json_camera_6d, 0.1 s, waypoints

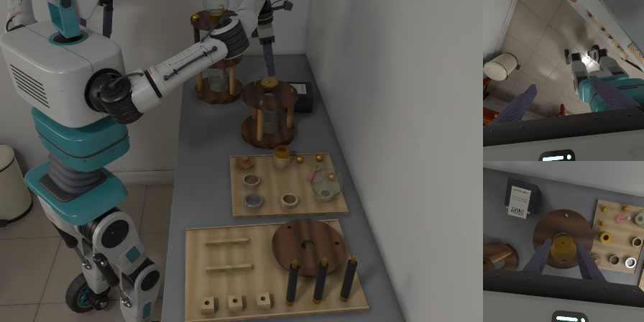R 96 -316 1525, 17 76 63, 7 63 -77, 57. L -502 -421 1538, -18 87 45, 75 42 -52, 128. Base. Camera 984, 0 -78 -63
{"right": {"position": [0.096, -0.316, 1.525], "rotation": [0.983, -0.175, -0.054, 0.070, 0.629, -0.775], "gripper": 0.057}, "left": {"position": [-0.502, -0.421, 1.538], "rotation": [0.640, -0.248, 0.728, 0.748, 0.417, -0.516], "gripper": 0.128}, "base": [0.000, 0.000, 0.000]}

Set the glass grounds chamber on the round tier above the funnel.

{"right": {"position": [0.097, -0.311, 1.527], "rotation": [0.983, -0.176, -0.047, 0.076, 0.627, -0.775], "gripper": 0.049}, "left": {"position": [-0.502, -0.421, 1.537], "rotation": [0.642, -0.255, 0.723, 0.748, 0.419, -0.515], "gripper": 0.128}, "base": [0.000, 0.000, 0.000]}
